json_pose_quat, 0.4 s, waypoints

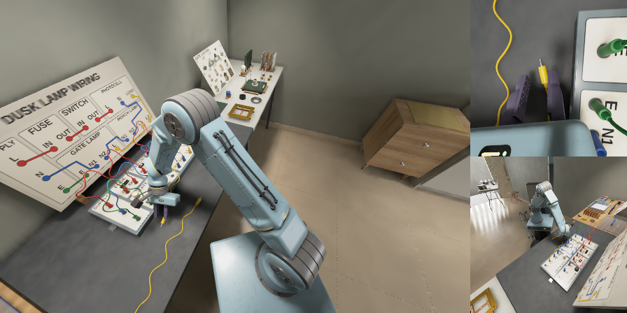R 329 387 47, -56 26 -78, 41 91 0, 27. Base. Camera 15 165 677, 63 -17 -76, -26 -97 0
{"arm": {"position": [0.329, 0.387, 0.047], "rotation": [0.321, -0.199, -0.923, -0.070], "gripper": 0.027}, "base": [0.000, 0.000, 0.000]}

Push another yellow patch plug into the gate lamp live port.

{"arm": {"position": [0.328, 0.386, 0.039], "rotation": [0.322, -0.192, -0.925, -0.067]}}
